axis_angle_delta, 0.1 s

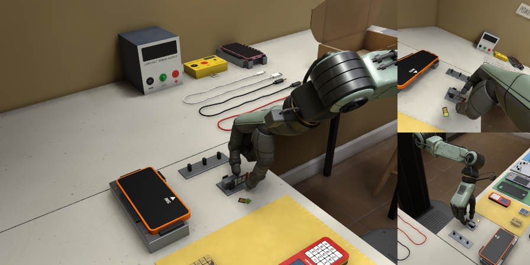R 584 -131 25, 25 -2 -97, 1 -100 2, 14, tips 19 33 148, 21 79 150, 8 52 89, -14 48 79. Camera 893 336 461, -36 -77 -52, -89 46 -6

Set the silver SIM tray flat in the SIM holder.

position: 0.0 0.0 0.0; gripper: 0.9; thumb: 0.0 0.3 0.0; index: 0.0 -0.4 0.0; middle: 0.0 0.0 0.1; ring: 0.0 0.0 0.0
